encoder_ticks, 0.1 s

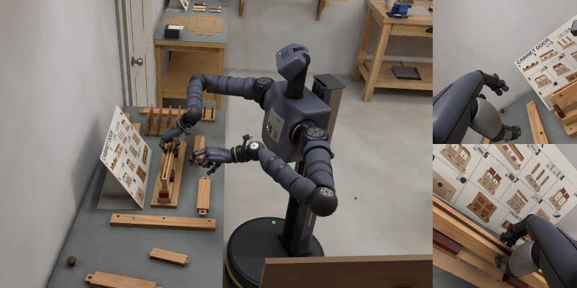R joints 82 44 -86 116 47 -93 92, 537 -175 126, 0 -1 -100, 93 -36 0, 15, tips 15 31 124, 24 61 125, 6 61 126, -10 42 56, -22 42 51. L joints 86 68 -81 141 29 -55 72, 499 148 269, 54 -22 -82, -76 30 -58, 66, tips 15 -6 125, 24 -87 126, 7 -87 126, -10 -40 66, -22 -39 59. Torso joints 629. Base. Camera 929 1376 1268, -30 -77 -56, -94 34 5
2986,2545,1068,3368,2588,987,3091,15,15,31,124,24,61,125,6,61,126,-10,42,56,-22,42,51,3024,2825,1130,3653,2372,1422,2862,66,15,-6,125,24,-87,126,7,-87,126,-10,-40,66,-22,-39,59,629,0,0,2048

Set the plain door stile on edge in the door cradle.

2985,2547,1067,3374,2578,988,3095,0,16,49,118,22,50,122,5,50,121,-10,42,56,-22,42,51,3025,2825,1130,3653,2372,1420,2862,66,15,-6,125,24,-87,126,7,-88,126,-10,-41,66,-21,-39,58,629,0,0,2048
